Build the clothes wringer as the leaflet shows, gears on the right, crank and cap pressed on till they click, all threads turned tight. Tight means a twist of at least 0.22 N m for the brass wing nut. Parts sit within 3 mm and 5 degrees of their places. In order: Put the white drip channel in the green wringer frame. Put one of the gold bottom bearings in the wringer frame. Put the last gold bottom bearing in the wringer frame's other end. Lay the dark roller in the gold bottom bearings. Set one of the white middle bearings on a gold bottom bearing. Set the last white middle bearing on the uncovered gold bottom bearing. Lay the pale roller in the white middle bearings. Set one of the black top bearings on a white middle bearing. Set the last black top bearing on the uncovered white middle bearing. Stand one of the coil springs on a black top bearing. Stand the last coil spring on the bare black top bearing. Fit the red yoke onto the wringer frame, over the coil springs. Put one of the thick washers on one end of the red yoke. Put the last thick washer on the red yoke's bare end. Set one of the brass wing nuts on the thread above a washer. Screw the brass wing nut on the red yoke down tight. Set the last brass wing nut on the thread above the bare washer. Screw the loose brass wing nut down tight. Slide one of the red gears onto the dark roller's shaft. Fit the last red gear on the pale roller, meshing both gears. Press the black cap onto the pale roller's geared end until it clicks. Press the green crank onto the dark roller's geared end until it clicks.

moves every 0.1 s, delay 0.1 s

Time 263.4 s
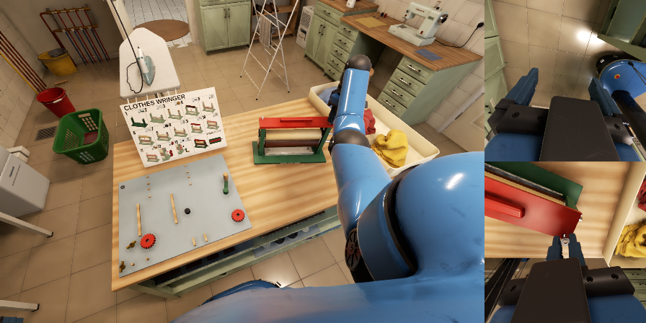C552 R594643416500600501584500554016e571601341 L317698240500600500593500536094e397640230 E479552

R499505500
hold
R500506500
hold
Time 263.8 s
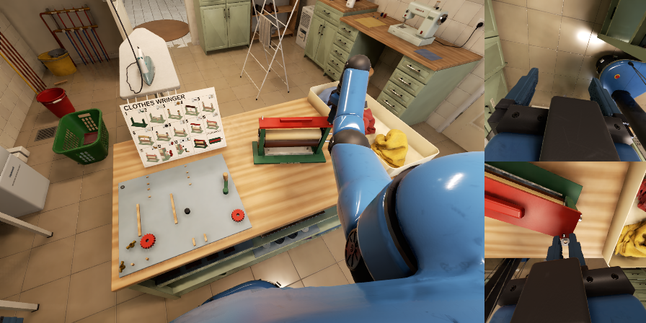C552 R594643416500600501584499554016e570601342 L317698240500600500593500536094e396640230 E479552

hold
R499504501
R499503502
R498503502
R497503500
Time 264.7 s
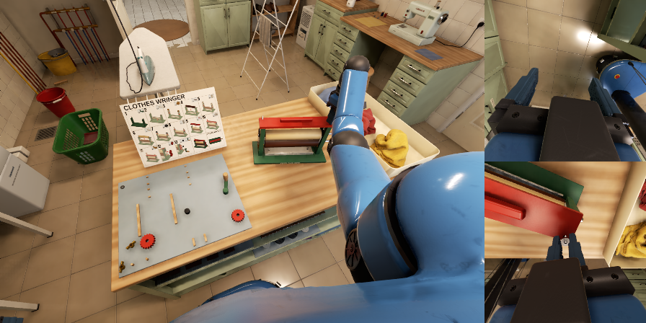C553 R593644416500600501584500554016e570602340 L317698240500600500593500536094e396640230 E479552

R504499499
R504499500
R503499501
R503499502
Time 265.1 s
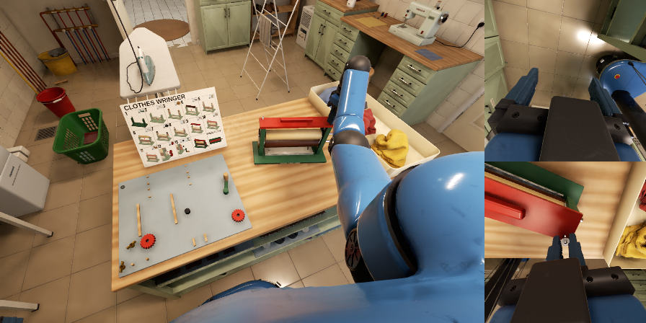C553 R594644416499600500584500554016e571601341 L317698240500600500593500536094e397640230 E479552

R502499502
R501500502
R501500501
R502501499
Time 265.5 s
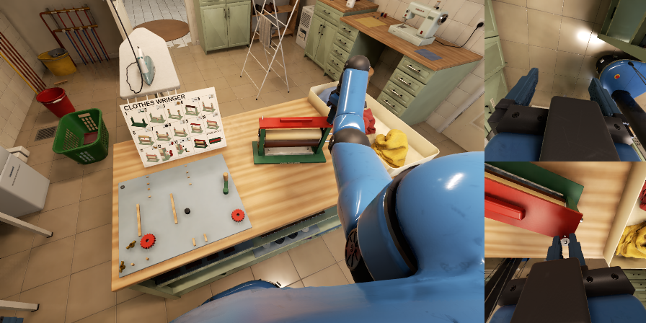C552 R594644416499600500584500554016e570600342 L317698240500600500593500536094e397640230 E479552

R502502499
R502502499
hold
hold
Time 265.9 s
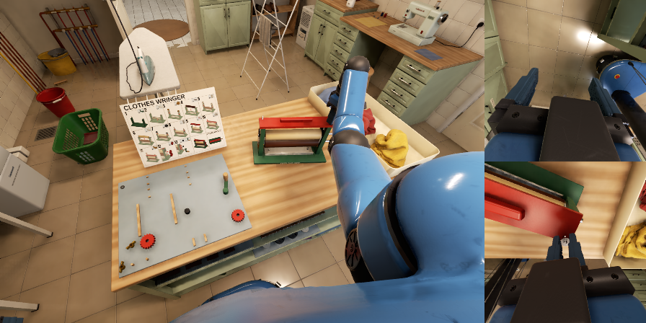C553 R594644416500600500584500554016e570602341 L317698240500600500593500536094e397640230 E479552

R501506500
R500511500
R500508500
hold
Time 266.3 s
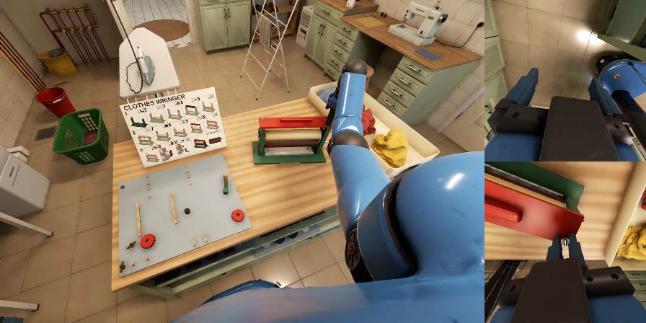C552 R593647416500600500584500554016e570602341 L317698240500600500593500536094e396640230 E479552

hold
R500500500500500500511
hold
hold
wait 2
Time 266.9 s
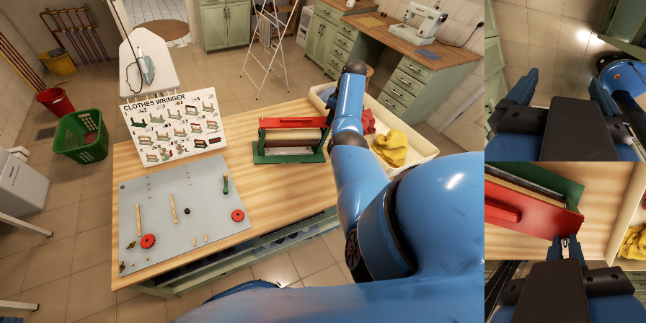C552 R593647416500600500584500554018e570602341 L317698240500600500593500536094e396640230 E479552

hold
hold
hold
R499485499501500500503
R496472498503500500500
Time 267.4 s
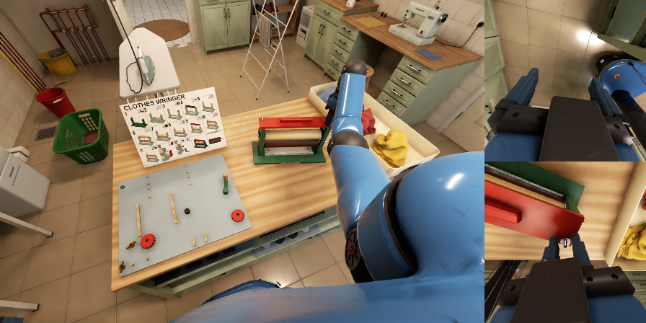C552 R593647416500600500584500554027e570602341 L317698240500600500593500536094e396640230 E479552

R488475496507500499500
R481485492512500498500
R475489490515500498500
R472490489516500498500
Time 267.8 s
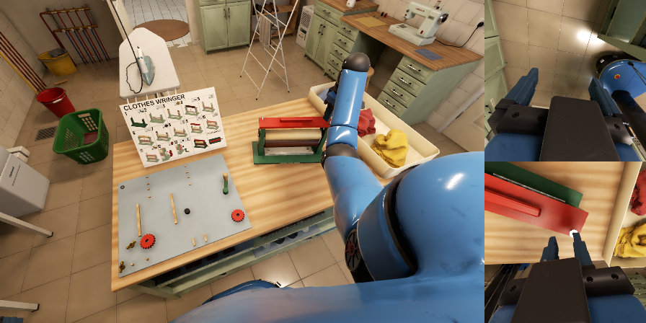C552 R587637414502599515584490553030e567611337 L317698240500600500593500536094e396640230 E479552

R467497486516500498500
R461506482515500499500
R460517481510500500500
R463528481504500500500
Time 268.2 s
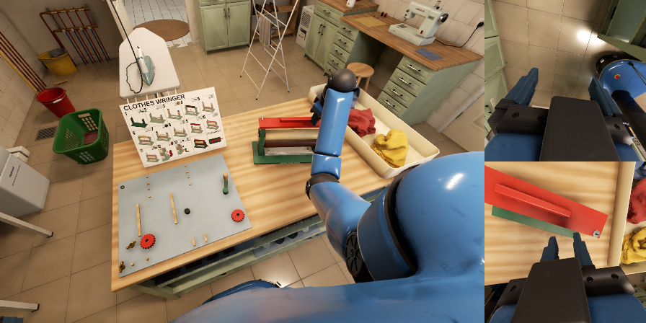C552 R571637407504593537584476549030e558629324 L317698240500600500593500536094e396640230 E479552

R466536483500500501500
R469540483497500502500
R473537485496500502500
R478530487497500502500
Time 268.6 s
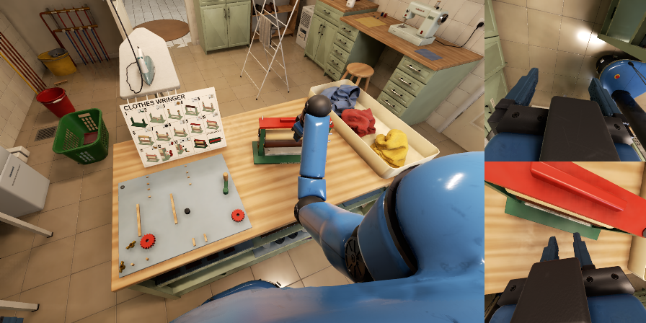C552 R557653399503593537584478549030e550640311 L317698240500600500593500536094e396640230 E479552

R486519491
R494507496
hold
hold
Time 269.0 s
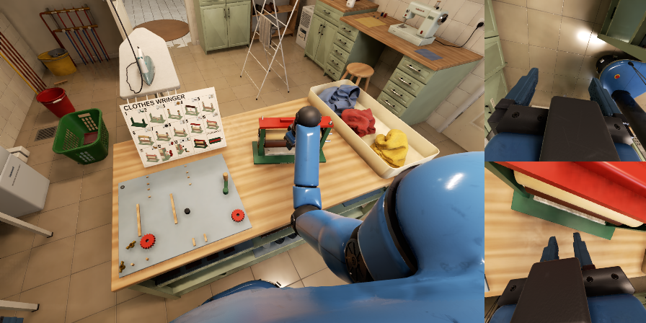C552 R552660396502594535584480550030e547643306 L317698240500600500593500536094e396640230 E479552

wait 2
B500501501
B501509510
R500499500 B501521525
B501534541
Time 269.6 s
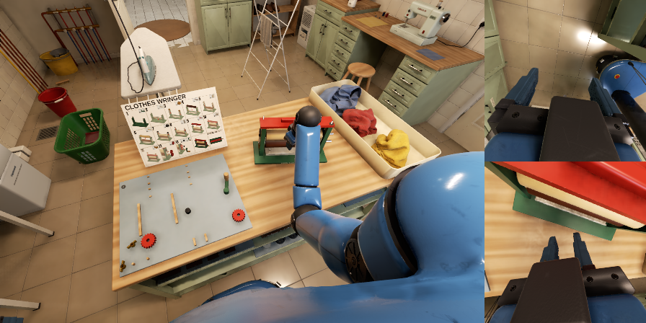C553 R551660396501594535585481550030e546643305 L316697240500600500593500536094e395640230 E479552

B501543551
B501549557
B501548557
B501542551
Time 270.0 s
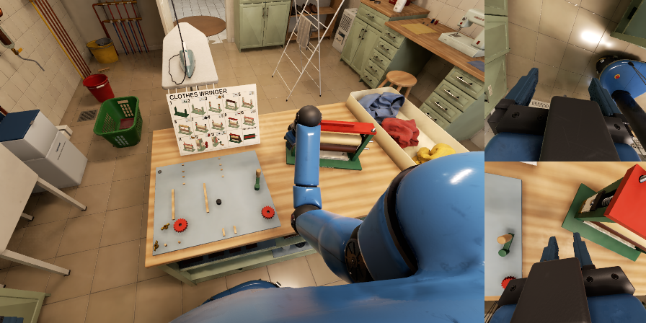C553 R552660396502594535584480550030e548643305 L317698240500600500593500536094e397640230 E479552

B501533540
B500521526
B501509513
B505509514
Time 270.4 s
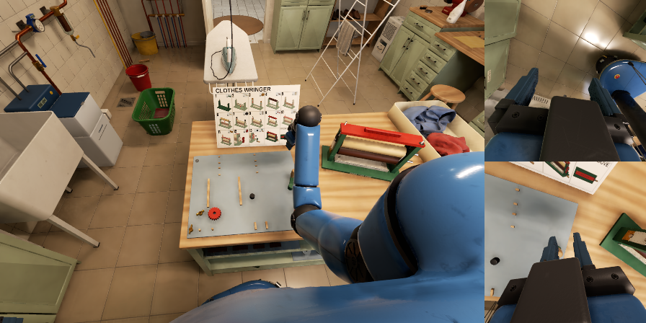C552 R552659396502594535584479550030e549643306 L318699240501600500593499536094e398640231 E479552

B511520529
B516532544
B520539553
B520541556
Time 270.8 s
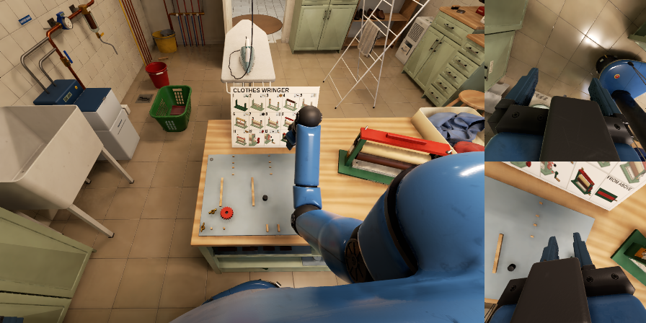C553 R550660396500594535585481550030e543643305 L315696240499600500593501536094e392640229 E480552

B517536550
B512525535
B506511517
hold
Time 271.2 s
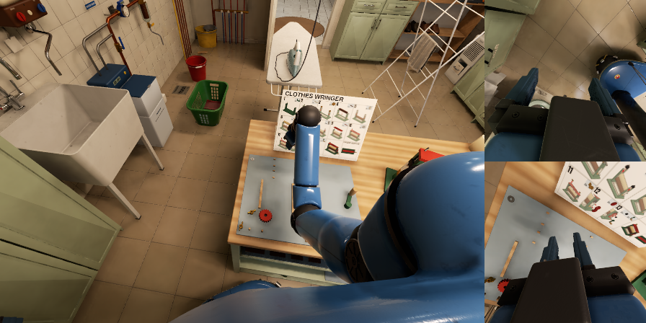C553 R553659396503594535584479550030e551643306 L319700240501600500593499536094e400640230 E479552

hold
hold
hold
hold
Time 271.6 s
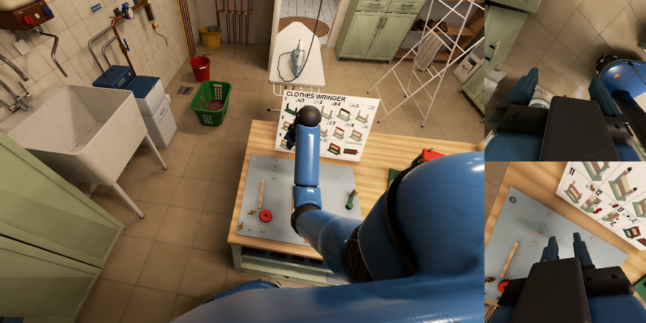C553 R551660396501594535585481550030e545643305 L316697240500600500593500536094e394640230 E480552

hold
hold
hold
hold
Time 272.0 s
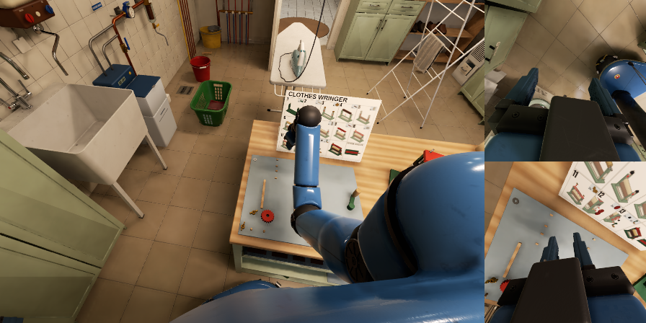C552 R552659396502594535584480550030e548643306 L317698240500600500593500536094e397640230 E479552

hold
E486498
E458493
E425488
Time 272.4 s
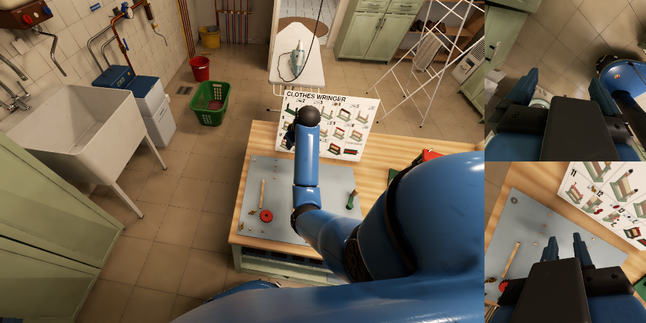C552 R550660397501594535584480551030e546643306 L317698238500600500593500537094e396640229 E479552

E401484
E394483
E408486
E439491
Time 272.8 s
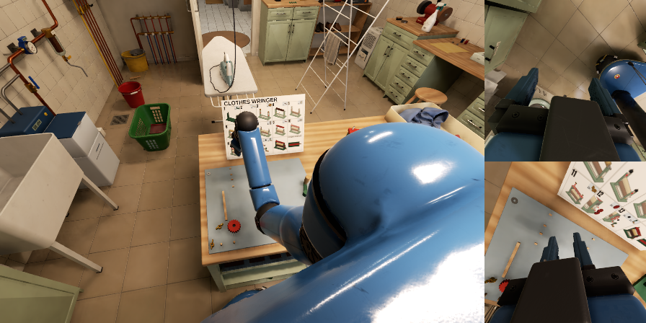C549 R486661403488594533559480578030e516644317 L327699170500600500573500568094e404641190 E457549

hold
hold
hold
hold
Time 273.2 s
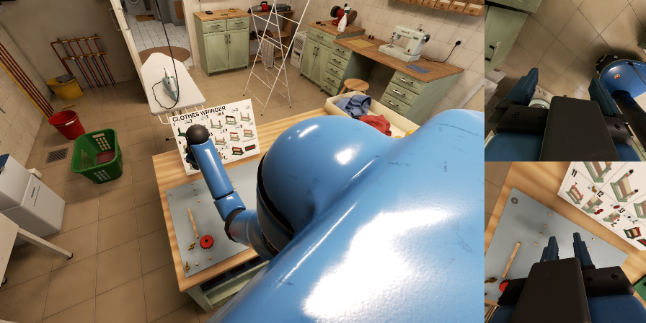C547 R450661396482594530542480589030e498645319 L344700135500600500557500582094e415642171 E445547

hold
hold
R485507494497500498500
R469515489494500496500
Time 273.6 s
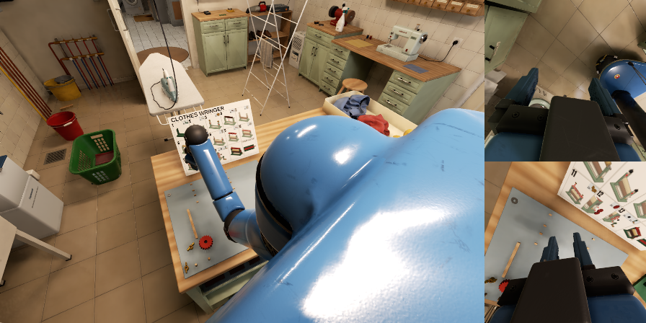C547 R449662395482594529542480589030e497645319 L344699134500600500557500582094e415642171 E445547

R461519487492501495500
R460519486492501495500
R466516488494500497500
R475512491495500498500
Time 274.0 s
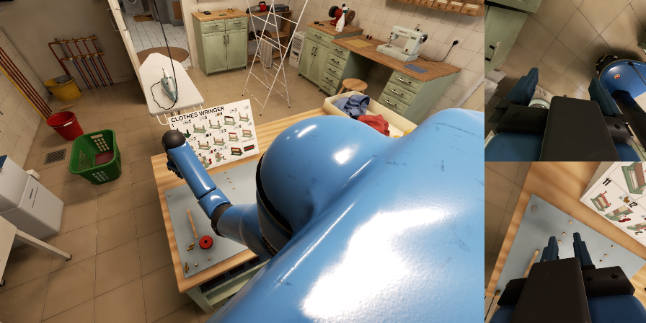C547 R432670389490598518541488590030e488640321 L344700134500600500557500582094e415642171 E445547

R478510491495500498500
R475511490495500497500
R466515488493501496500
R460519487492501496500
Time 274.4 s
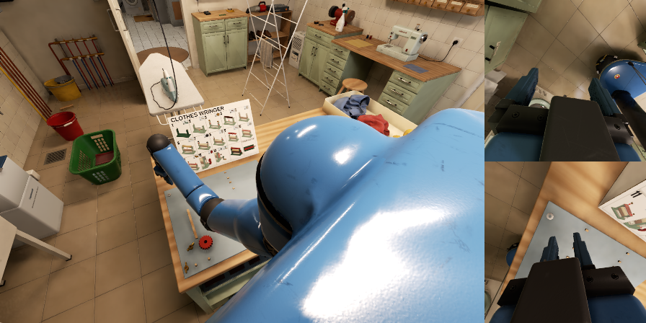C547 R420676385494599510541493591030e480635323 L344699134500600500557500582094e415642171 E445547

R463517487493500496500
R471513490495500497500
R485506494497500499500
R497501498
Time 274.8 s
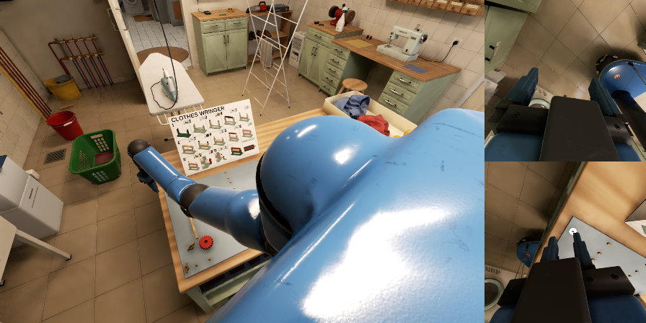C547 R406683380500600500542500591030e468623327 L344700134500600500557500582094e416642171 E445547

hold
hold
hold
hold
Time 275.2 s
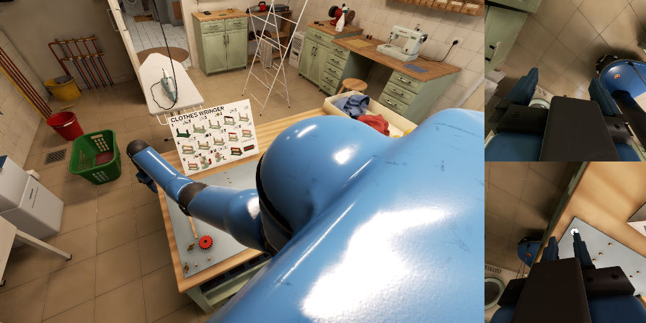C547 R405683380500600500542500591030e466622328 L344699134500600500557500582094e415642171 E445547

R499500500
R498499499
R499499499
hold
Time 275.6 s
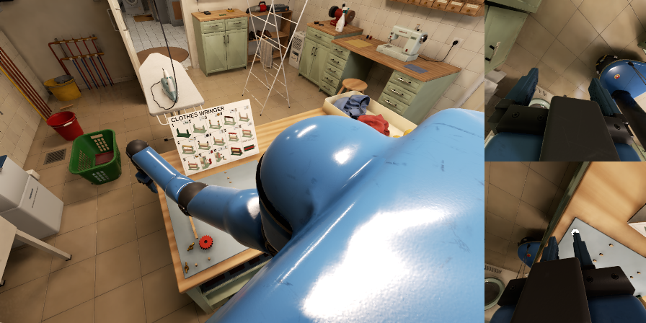C547 R405683380500600500541500591030e466622328 L344700134500600500557500582094e415642171 E445547

hold
hold
R505500502500507500500
R510500504500513500500
R512499505500516500500
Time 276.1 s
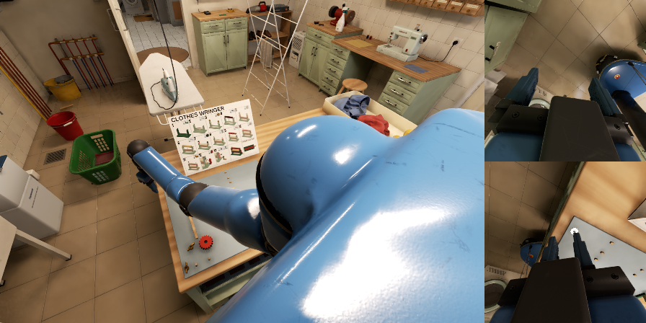C547 R407683380500600500548500588030e467622328 L344700134500600500557500582094e415642171 E445547

R513499505500518500500
R512499504500516500500
R509500503500512500500
R505500502500507500500
